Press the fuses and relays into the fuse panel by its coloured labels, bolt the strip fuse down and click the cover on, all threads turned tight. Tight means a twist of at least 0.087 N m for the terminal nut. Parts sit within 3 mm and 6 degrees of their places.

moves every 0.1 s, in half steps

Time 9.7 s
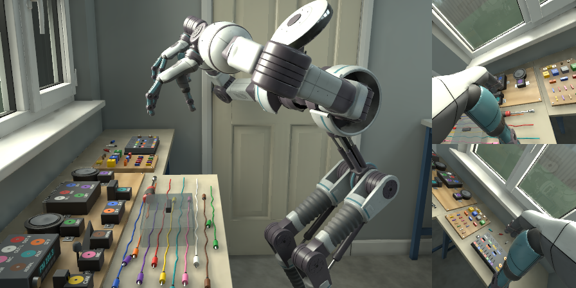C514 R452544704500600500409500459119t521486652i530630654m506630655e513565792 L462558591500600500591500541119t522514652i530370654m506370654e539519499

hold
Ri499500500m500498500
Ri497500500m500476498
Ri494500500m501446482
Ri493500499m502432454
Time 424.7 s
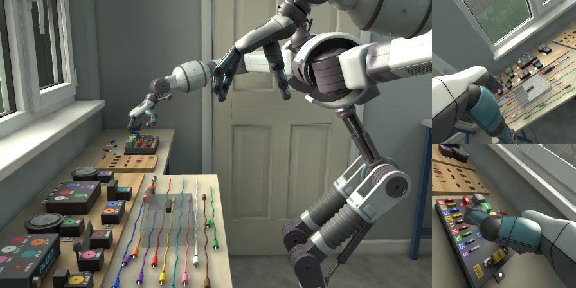C514 R410611721498600498418497443000t616560578i526577636m509554593e531529783 L521530480500600500600500500119t522514652i530370654m506370654e659496478

R515502511498514500500e521490511
R512502505500538500500e515480509
R510502501500548500500e512476507
R508504498500550500500e504482502
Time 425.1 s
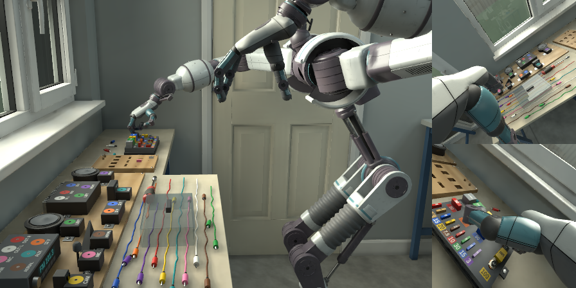C514 R412611721498600498406497466000t616560578i526582638m509554593e533525784 L521530479501600500600499501119t522514652i530370654m506370654e659496478

R508504498500552500500e500492500
R508504498500558500500e496500498
R506504498502562500500
R506504498502564500500
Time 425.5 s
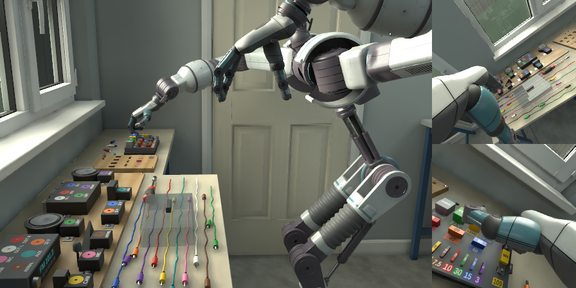C514 R412611720498600499400498507000t616560578i526583638m509554593e532525783 L521530479501600500600499501119t522514652i530370654m506370654e659496478

R506502496502576500500
R504502492502590500500e438506462
R503504488502600500500e417502445
R501506484504608498500e404506430
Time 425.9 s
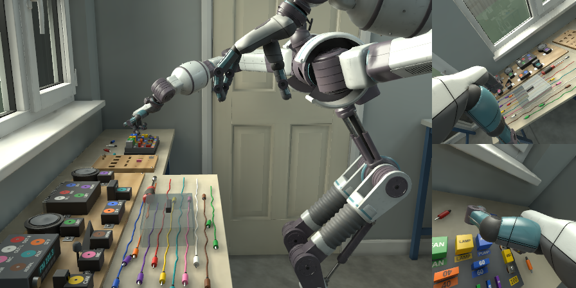C514 R412610719497600499427499568000t616560578i526582637m509554593e521526776 L521530480501600500600499500119t522514652i530370654m506370654e659496478

R499506482504612496500e397516415
R497506482504612496500e401520410
R497504484506592498500e419520419
R499502488506548498500
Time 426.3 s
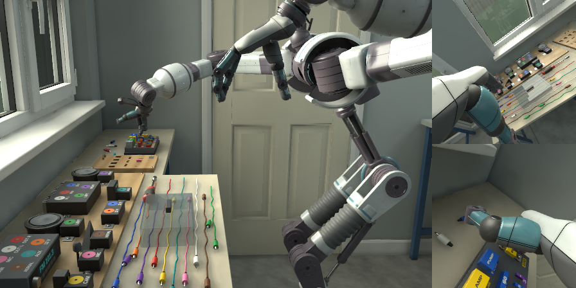C514 R411611717499600502489498599000t616560578i526582637m509554593e502530760 L521530480501600500600499500119t522514652i530370654m506370654e659496478

hold
hold
hold
R500502506
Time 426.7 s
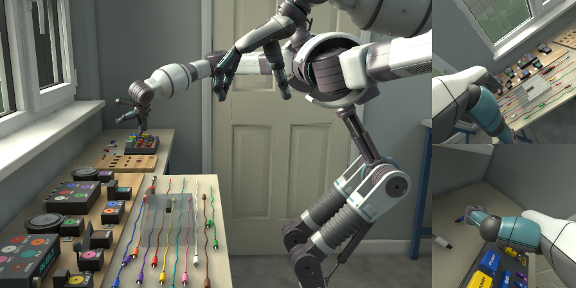C514 R411611717500600503490497599000t616560578i526582637m509554593e500530758 L521530480500600500600500500119t522514652i530370654m506370654e659496478

R499500516500498500500
R495494516500474502500
R491486511500446502500e538480540
R494484508500432502500e551476551
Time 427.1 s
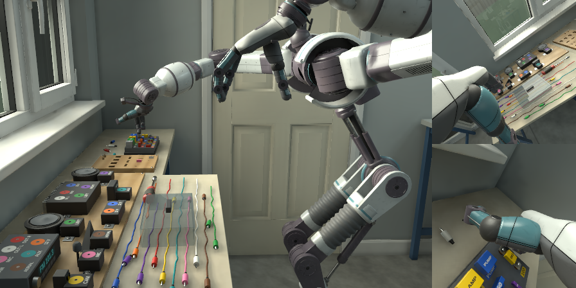C514 R410610720500600503465498594000t616560578i527576636m509554593e505529763 L521530479500600500600500500119t522514652i530370654m506370654e659496478

R498486504498434502500e555482551
R498490502498458504500e536490532
hold
hold
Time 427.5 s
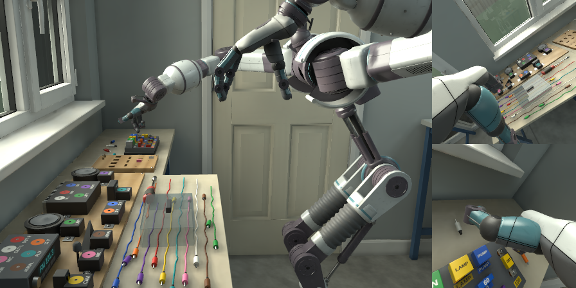C514 R410608720499600502442498582000t616560578i527576636m509554593e512526770 L521530480500600500600500500119t522514652i530370654m506370654e659496478

hold
R500506502500486500500
R502514504500474500500
R504514502498472500500
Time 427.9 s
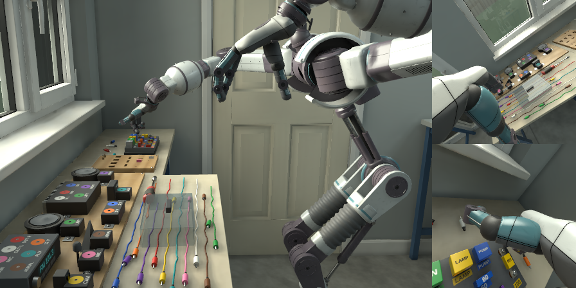C514 R410610721499600502433498574000t616560578i527576636m509554593e514527771 L521530479500600500600500500119t522514652i530370654m506370654e659496478

R504510500498476500500
R506506494496486498500
R511502489494496496500
R513498487492500494500
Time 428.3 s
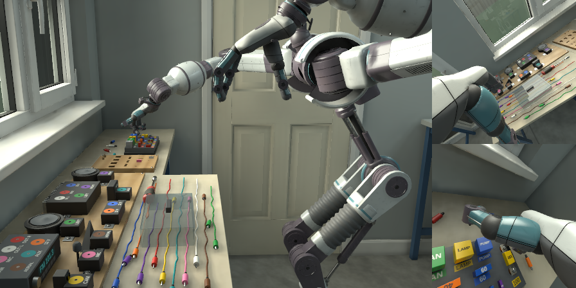C514 R412611719501600499427501568000t616560578i526580637m509554593e517527774 L521530480500600500600500500119t522514652i530370654m506370654e659496478

R517498485493500490500
R517500483493502490500
R517502481493504490500
R515504483495512492500e489494491
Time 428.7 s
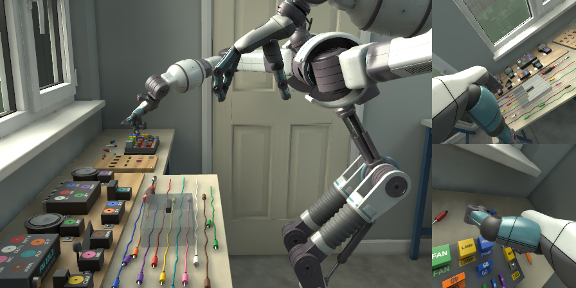C514 R413609717507600494429509570000t616561579i525589639m509554593e517527774 L521530480501600500600499500119t522514652i530370654m506370654e659496478

R511506485498520496500
R509508487500522498500
R507508486500524496500
R507508486500524496500
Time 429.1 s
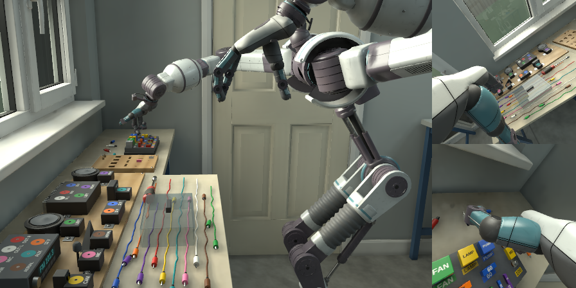C514 R413609716506600492442510581000t616560578i525590639m509554593e513526771 L521530480501600500600499500119t522514652i530370654m506370654e659496478

R507508486500522498500
R509508487500514498500
hold
hold
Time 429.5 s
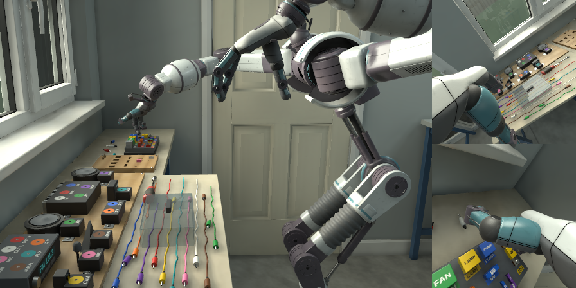C514 R413609716505600493449509585000t616560578i525590639m509554593e511527769 L521530480501600500600499500119t522514652i530370654m506370654e659496478

R504510500506500502500
R497512510512500507500
R493510516511498509500e500498500
R491504517509496509500e502494502
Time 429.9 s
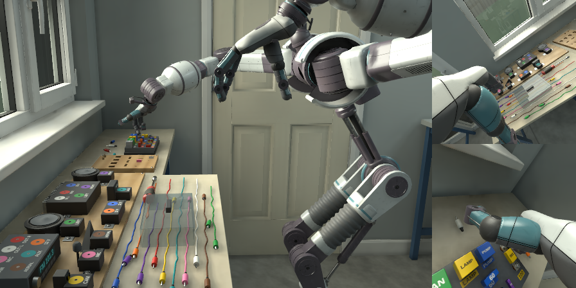C514 R411611719500600500447501585000t616560578i526579637m509554593e511527768 L521530479500600500600500500119t522514652i530370654m506370654e659496478

R491492513508492504500
R494482508504490502500
R496484502
R500494500500498500500
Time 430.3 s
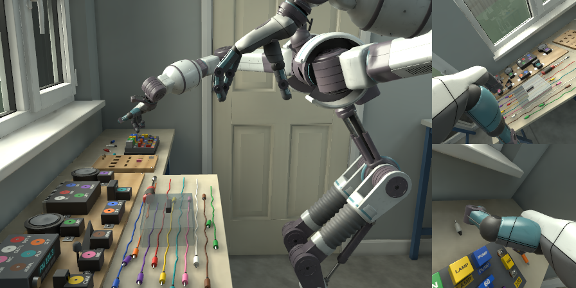C514 R410608720498600502443497582000t616560578i527576636m509554593e512526769 L521530479500600500600500500119t522514652i530370654m506370654e659496478

hold
hold
R502508502498498500500
R502516502498496500500
R502516500500494500500
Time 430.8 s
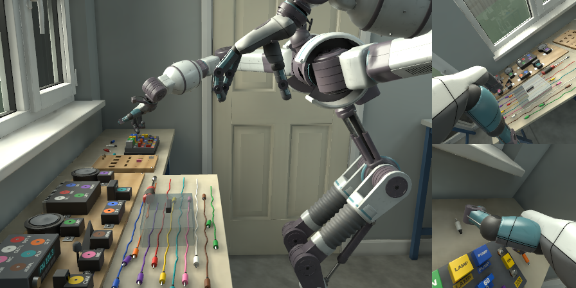C514 R410610721499600501442498581000t616560578i527576636m509554593e512526770 L521530479500600500600500500119t522514652i530370654m506370654e659496478

R502510496
R509506491496498496500
R513502485492500494500
R515496479489502489500
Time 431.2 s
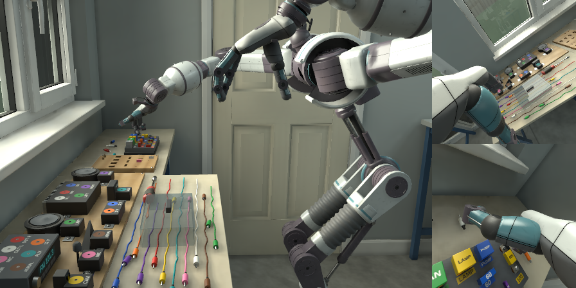C514 R411611719501600499440501580000t616560578i526579637m509554593e513527770 L521530479500600500600500500119t522514652i530370654m506370654e659496478

R518498473485504487500
R513500477489514491500
R509506481496522496500e477498481
R505508482500528496500
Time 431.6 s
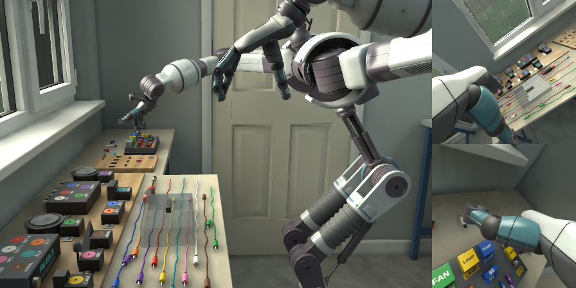C514 R412609716505600492449510585000t616561579i525589639m509554593e511526769 L521530480501600500600499500119t522514652i530370654m506370654e659496478

R505508482500532496500
R503510484500532498500
R503510484500532498500
R503510484498532498500
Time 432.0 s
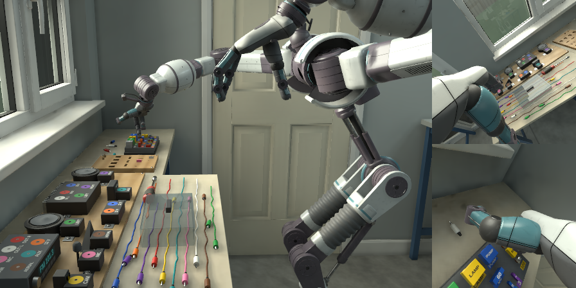C514 R411609715504600491470509595000t616560578i525590639m509554593e506527764 L521530480501600500600499500119t522514652i530370654m506370654e659496478

R501510484498532498500e474506472
R499510482500534498500e470504468
R499508482500530498500
R501508484498518498500
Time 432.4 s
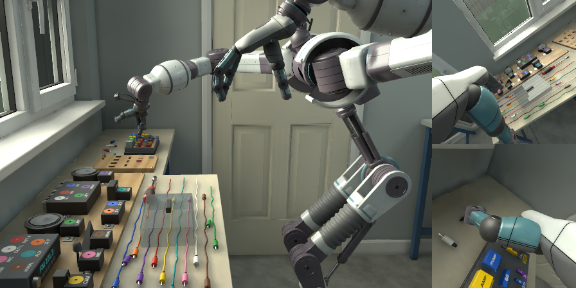C514 R410609715501600491494509599000t616560578i525589639m509554593e501528759 L521530480501600500600499500119t522514652i530370654m506370654e659496478

hold
R503508484
R503508484498500498500
hold
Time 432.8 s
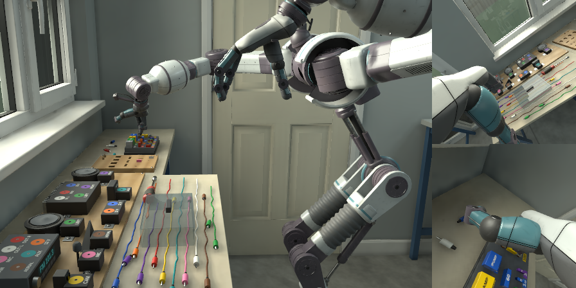C514 R410609715502600491497509600000t616560578i525589639m509554593e500528758 L521530480500600500600500500119t522514652i530370654m506370654e659496478

R503508486500498498500
R502510496506498500500
R502512508514498501500
R501510516516494501500
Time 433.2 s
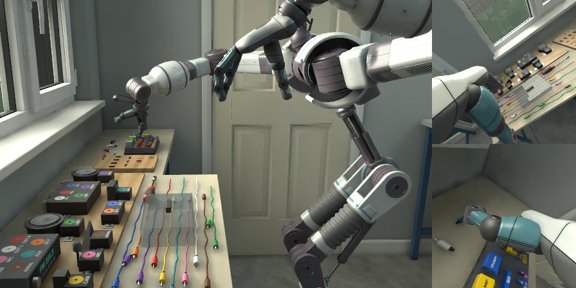C514 R410610716501600497497503600000t616560578i525584638m509554593e500528757 L521530480500600500600500501119t522514652i530370654m506370654e659496478

R499504520512484503500
R497496516506462502500
R497490512502442500500e538478540
R500488508500432500500e549476549
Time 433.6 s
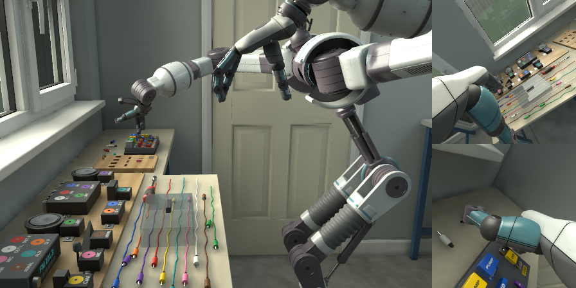C514 R410610720500600503471497596000t616560578i527576636m509554593e504526762 L521530479500600500600500501119t522514652i530370654m506370654e659497478

R500488504498434502500e555482551
R500492502498458502500
hold
hold
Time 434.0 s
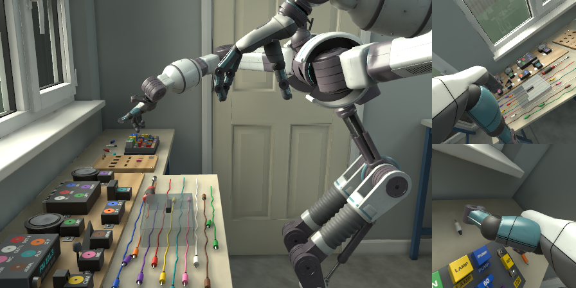C514 R410608720499600502443498582000t616560578i527576636m509554593e511524769 L521530480500600500600500500119t522514652i530370654m506370654e659496478

hold
R502480500498494500500
R506460502498482500500
R510454507498452500500
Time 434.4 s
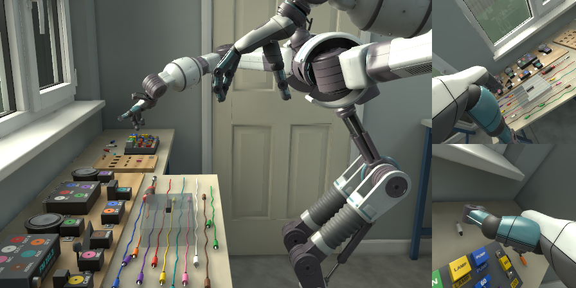C514 R410604720499600501438498578000t616560578i527576636m509554593e514522771 L521530479501600500600499500119t522514652i530370654m506370654e659496478

R515464509498424498500e581484559
R519470511498412500500e587486557
R517474511498410500500e587492553
R515476509496418500500e572492541
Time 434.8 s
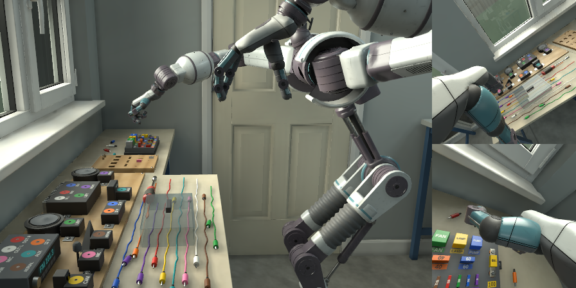C514 R414597722499600501404499529000t616560578i527576636m509554593e530519782 L521530480500600500600500500119t522514652i530370654m506370654e659496478

R516482507496426498500e552492527
R512478505496434500500e541488521
R510488505496446500500
R508492504496460500500
